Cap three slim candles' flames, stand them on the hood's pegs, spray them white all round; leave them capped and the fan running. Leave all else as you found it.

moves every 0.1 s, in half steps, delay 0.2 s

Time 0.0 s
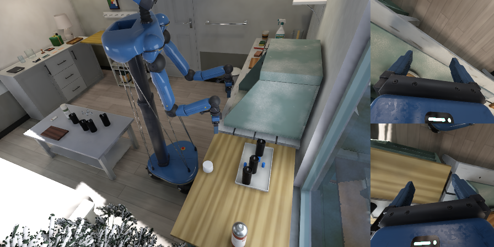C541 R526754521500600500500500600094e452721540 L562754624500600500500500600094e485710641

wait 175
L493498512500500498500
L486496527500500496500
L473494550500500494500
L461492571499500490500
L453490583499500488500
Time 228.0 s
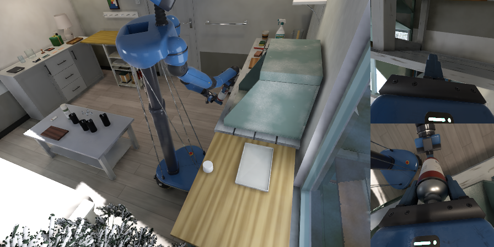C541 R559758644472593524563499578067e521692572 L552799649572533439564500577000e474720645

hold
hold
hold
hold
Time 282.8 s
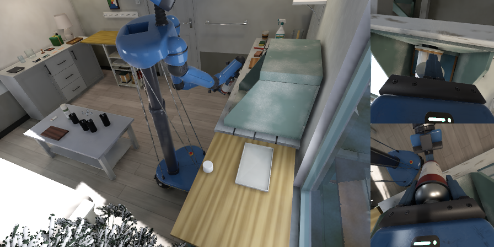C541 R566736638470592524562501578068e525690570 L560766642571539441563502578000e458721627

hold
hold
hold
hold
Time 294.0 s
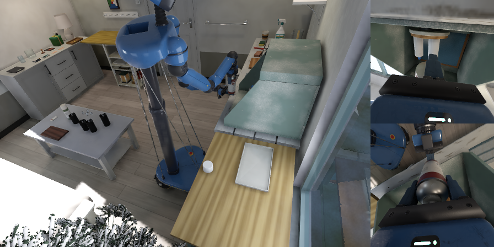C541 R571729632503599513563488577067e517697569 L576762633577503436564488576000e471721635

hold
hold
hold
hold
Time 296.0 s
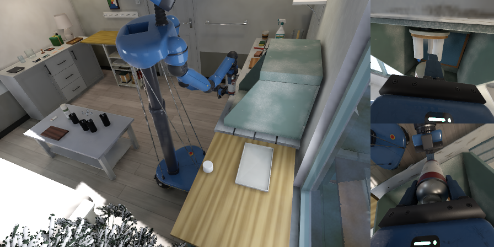C541 R571729632503599513563488577067e517697569 L576762633577503436564488576000e471721635

hold
hold
hold
hold
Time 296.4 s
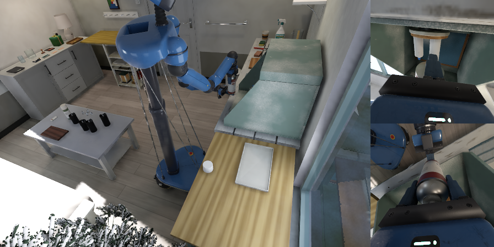C541 R571729632503599513563488577067e517697569 L576762633577503436564488576000e471721635

R498498498 L498498500
R496492494 L487500509
R491488485500500498500 L475502521
R476500467502498496500 L460506530
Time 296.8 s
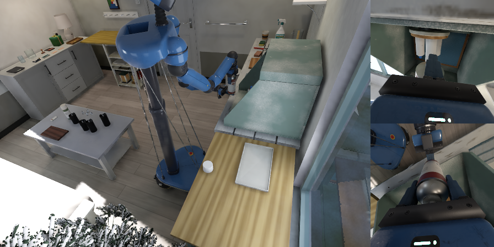C541 R571729632503599513563488577067e517697569 L576762633577503436564488576000e471721635

R459518448504494494500 L454502535500500502500
R446528433506494494500 L469486516500500504500
R442532424506494494500 L493466490500500506500
R441536418504492494500 L516448465502500508500
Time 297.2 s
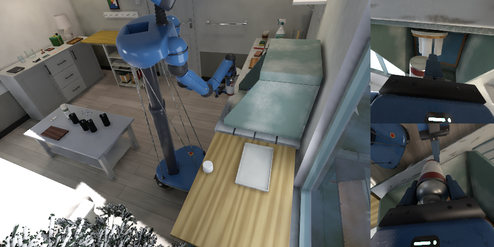C541 R565731623506599515560484578067e509707559 L568763640577504436564489576000e467721634

R443534419502492494500 L533432450501500510500
R443530417502492496500 L538426440501500512500
R443526415502492496500 L538422438503498510500
R445518413500490496500 L536420440504496508500
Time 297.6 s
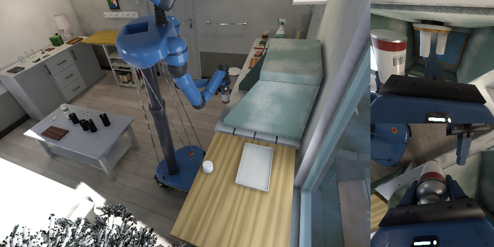C541 R552739606510598519555479581067e493718541 L573750631576510436564493576000e461722630

R445512411498490498500 L532418440504496508500
R447508407496490498500 L527418442504496508500
R452506403494490498500 L525416441506494506500
R456502401492492500500 L525416441506492506500
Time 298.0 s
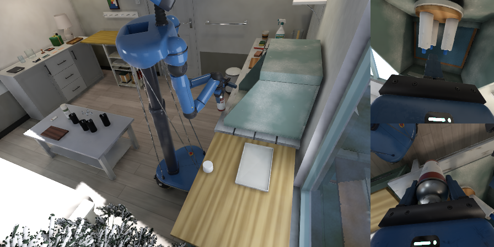C541 R539743586511597520548477585067e477722525 L580733618577517439563495578000e459722629

R460498399492492500500 L525416441504492506500
R468498398492494498500 L525416441504492504500
R478498395490496497500 L527416442504492504500
R492498393488500497500 L527418442504492506500
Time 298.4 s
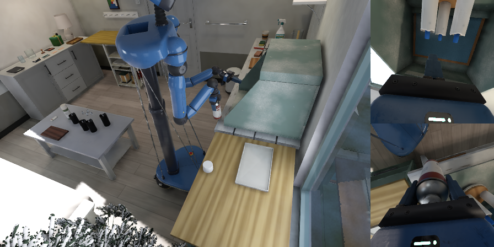C541 R530744564511598516542481589067e461720514 L586714605580524444558495581000e464722630

R504498392488504497500 L527418442504490506500
R520498391488508495500 L525420441502488506500
R532498392488508495500 L523418441502486508500
R538498394486508495500 L519416443499486510500
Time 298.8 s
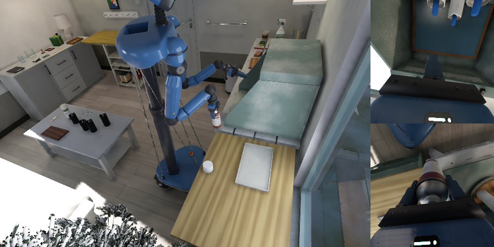C541 R529744540513599508542487590067e450718518 L592696592582528451553494585000e478720628

R544498396486508495500 L517416443499486510500
R548496397486508495500 L519422445499486510500
R548496397486508495500 L523432449498486508500
R548494397488506497500 L528456462498492504500
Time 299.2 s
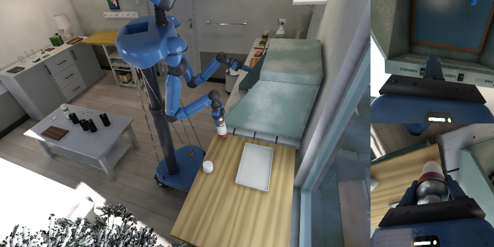C541 R537744517517599499547493588067e456720526 L596677579585534460543498590000e496714618

R548492397490504497500 L532480474500498502500
R546490399490502497500 L529494486
R546490401 L520498493
R544488398494500500500 L514500495
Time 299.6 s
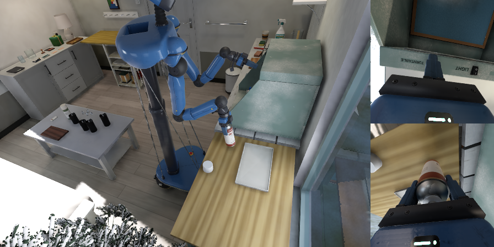C541 R547743495519598491550499586067e471721525 L603669571586537464539500592000e505708612

R542486396494498502500 L510500495
R540486396496496502500 L508500494
R538484396498494502500 L508500496
R538482396500492504500 L512502495
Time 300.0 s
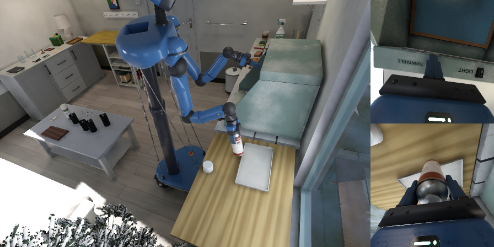C541 R556741473518598487549502587067e486721516 L606670570586537464539500592000e507707611

R538482396502492506500 L516502493
R538482396502490506500
R538484396502488506500
R538482394504488508500 L504500498
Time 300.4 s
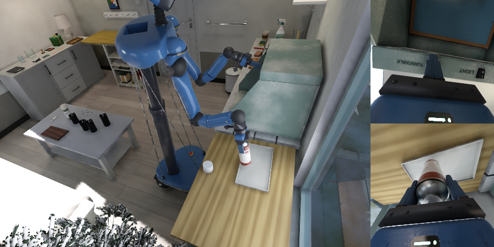C541 R563738451515598489544503590067e501715501 L607670569586537464539500592000e507707611

R534480394505488510500 L492498504
R530478396505486510500 L482498507
R526476399505484510500 L473500516500500500523
R522472405505484510500 L464504538
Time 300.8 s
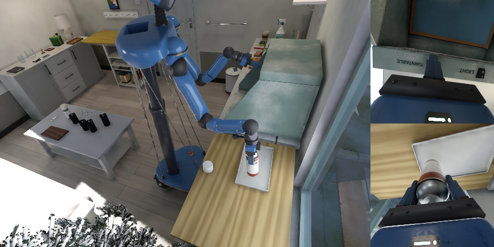C541 R570736428509599495535502594067e514703483 L606670570586537464539500592000e506708612

R517472413504486508500 L460510560498500500540
R514476435502490506500 L464518576500500500540
R510482459502494506500 L467522586500500500540
R507488480 L467524588500500500540
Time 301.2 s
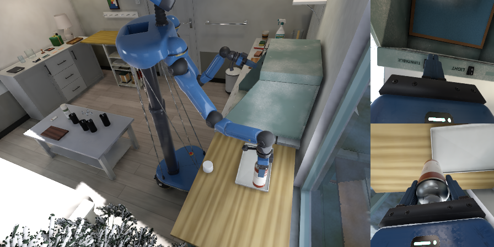C541 R575732408502600500524500597067e523685468 L599671579586537464539500592016e500712618

R502492494500498500500 L463522586500500500540
L463520580500498500540
L466518572500498500528
L475514553
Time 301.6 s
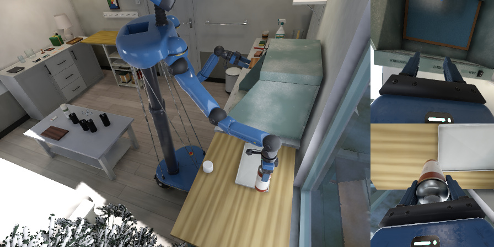C541 R576731405500600501521500598067e524680465 L591677598586537464539500592073e489717627

L486508531
L495504514
hold
hold
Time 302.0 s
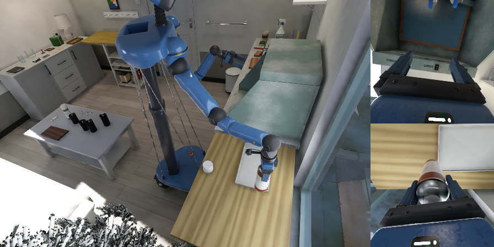C541 R576731405500600501521500598067e524680465 L587679607586537464538500592094e485719630

hold
R498494502
hold
L498498502
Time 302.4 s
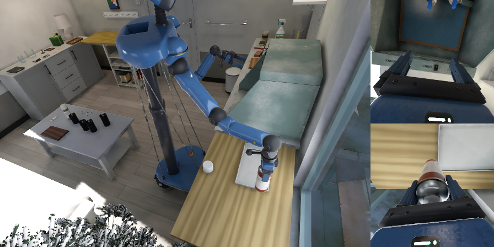C541 R576731405500600501521500598067e524680465 L587680607586537464538500592094e484719630

hold
hold
hold
hold
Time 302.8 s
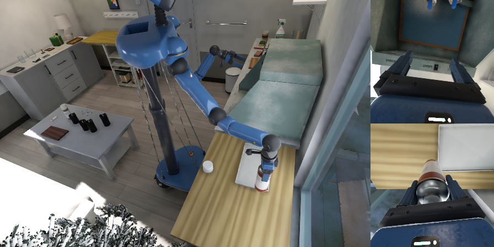C541 R576731405500600501521500598067e524680465 L587679608586537464538500592094e484719630

hold
hold
hold
hold
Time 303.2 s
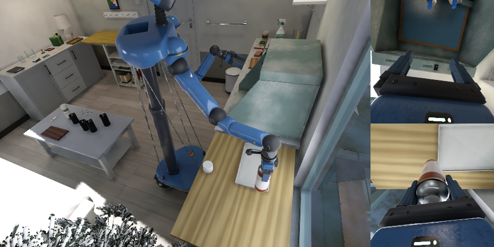C541 R576731405500600501521500598067e524680465 L587679607586537464538500592094e485719630

hold
hold
hold
hold
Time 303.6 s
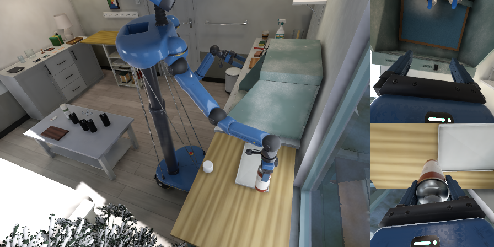C541 R576731405500600501521500598067e524680465 L587679607586537464538500592094e485719630

B498496498
B496488494
B492480490
B489473487
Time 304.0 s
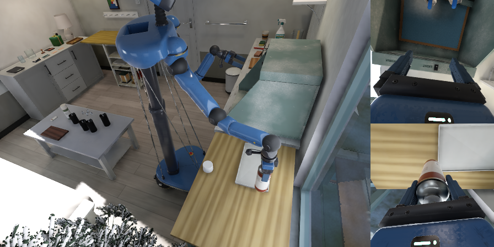C541 R575730404500600500522500598067e523680462 L587680607586537464539500592094e484719627

B487468484
B486464481
B485462480
B484461480
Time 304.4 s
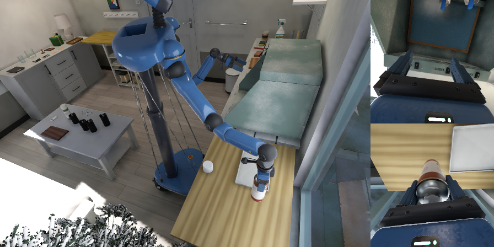C541 R564731385500600500526500597067e514680445 L584679587584537460543500590094e483719611

B485463481
B486465482
B488469484
B489474486
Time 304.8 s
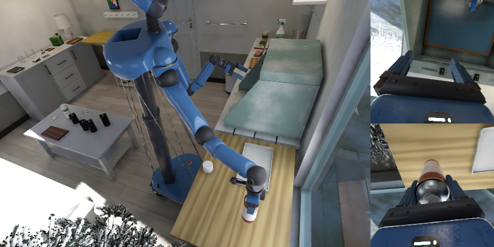C541 R547731360500600501532499595067e501680424 L580679560582537455548500588094e480719592

B492481489
B495488493
B499495498
hold
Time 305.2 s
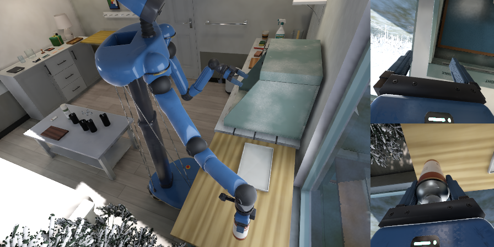C541 R535731345500600501535499594067e493680412 L576679543580537452551500586094e478719581

hold
hold
hold
hold
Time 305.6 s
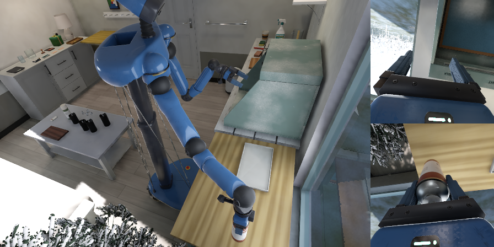C541 R536730346500600500535500594067e494680413 L577680545580537452551500586094e479719581

B500500500
hold
hold
hold
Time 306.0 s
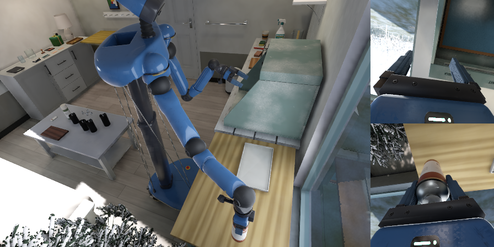C541 R535731345500600501535499593067e493680413 L576679544580537452552500586094e479719581

hold
hold
hold
hold
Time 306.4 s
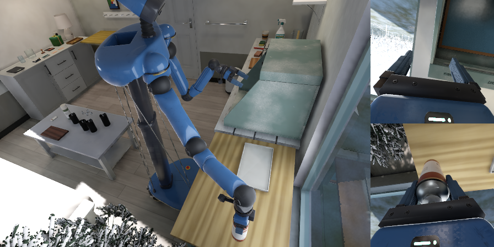C541 R536731346500600500535500594067e494680413 L577680544580537452551500586094e479719581

hold
hold
hold
hold
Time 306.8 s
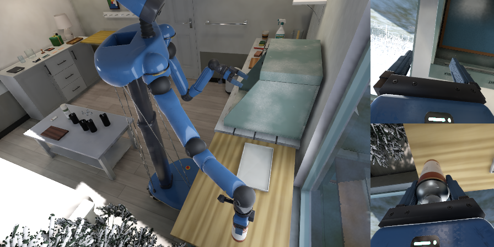C541 R535731345500600501535499594067e493680413 L576679544580537452551500586094e479719581

hold
hold
hold
hold
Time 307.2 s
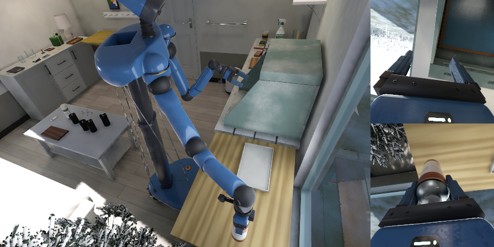C541 R535731345500600501535500594067e494680413 L576679544580537452551500586094e479719581

R500508500
R500524498
R500546496
R502564496
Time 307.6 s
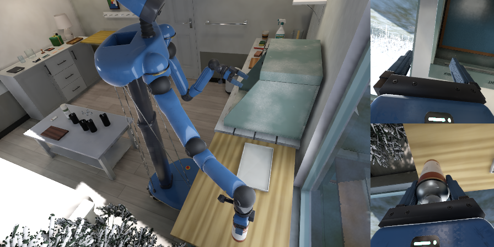C541 R536733345500600501535500594067e494680412 L576679544580537452551500586094e479719581

R500562498
R500550498
R500534500
R498522502
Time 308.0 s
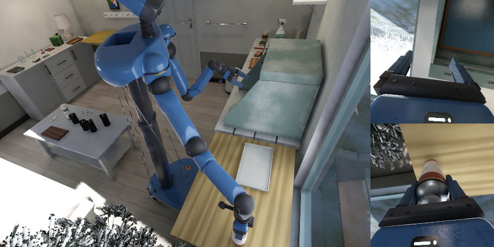C541 R536745344500600501535499594067e494679412 L576679544580537452551500586094e479719581

R500512502
R500508500
R500502500
hold
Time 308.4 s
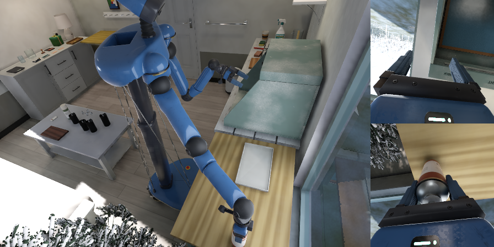C541 R536752344500600501535500594067e495676410 L576679544580537452551500586094e479719581

hold
hold
hold
hold
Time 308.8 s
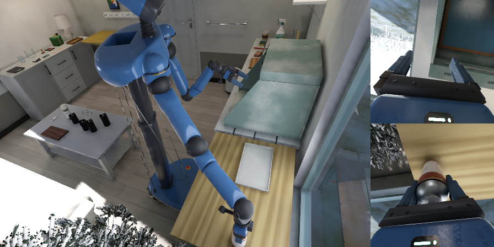C541 R536752344500600501535500594067e495676410 L576679544580537452551500586094e479719581

hold
R498498502500500500528
hold
hold
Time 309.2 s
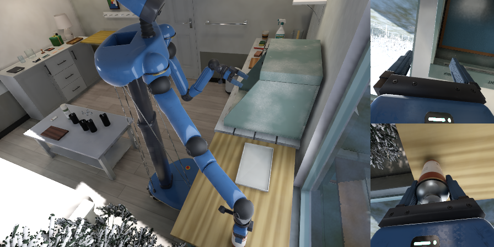C541 R536752344500600500535500594067e495676410 L576679544580537452551500586094e479719581

hold
R500498500
hold
R500498500
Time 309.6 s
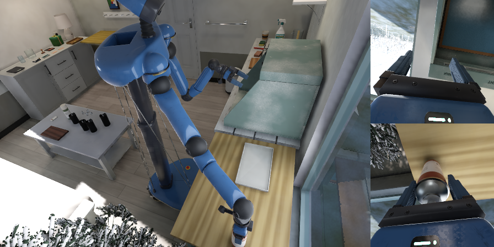C541 R536752344500600500535500593083e495677411 L576679544580537452551500586094e479719581

R498486500
R498468500
R500440502
R500416502
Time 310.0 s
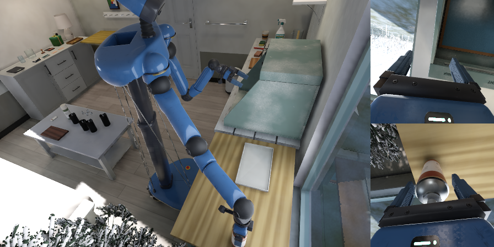C541 R536750344500600500535500594094e494678411 L576679544580537452551500586094e479719581

R500408502
R498412500
R500432500
R500458500
